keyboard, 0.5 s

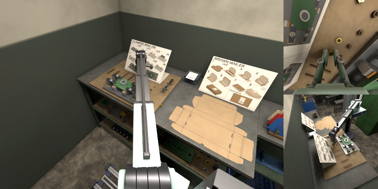R -9 739 979, 0 100 0, -6 0 -100, 16. Base. Camera 792, 0 70 72, 100 0 0

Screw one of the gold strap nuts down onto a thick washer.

> a82 r44 s16 q34 x8
